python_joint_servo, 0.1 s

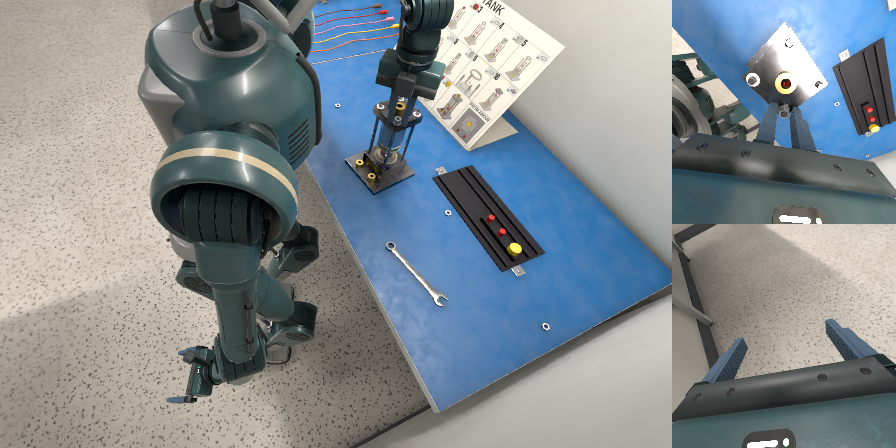R joints 1 24 -114 35 -79 43 -167, -183 -311 478, -82 -1 -57, -1 100 0, 110. L joints 149 24 -126 123 -45 63 140, 320 86 1093, 1 -1 -100, 94 -34 1, 19. Torso joints 407. Base. Camera 165 -491 1568, 6 55 -84, 100 2 9
right.servo_j([0.015, 0.414, -1.985, 0.615, -1.373, 0.752, -2.907])
right.gripper.move(0.110)
left.servo_j([2.595, 0.421, -2.203, 2.151, -0.784, 1.094, 2.452])
left.gripper.move(0.019)
torso.move(0.407)
base.move(0.000, 0.000, 0.000)

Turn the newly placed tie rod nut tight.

right.servo_j([0.015, 0.414, -1.985, 0.617, -1.374, 0.752, -2.905])
left.servo_j([2.636, 0.393, -2.244, 2.150, -0.744, 1.065, 2.636])
left.gripper.move(0.009)
